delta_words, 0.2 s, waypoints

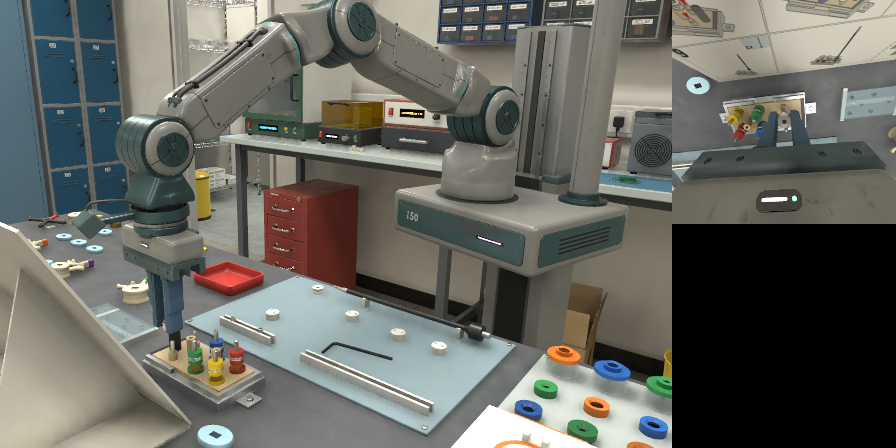R -212 310 642, 0 100 0, -76 -1 65, 18. Camera 385, 0 27 96, 100 -2 0

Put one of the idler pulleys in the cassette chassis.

R down 10 near 1 ccw 2 close 18
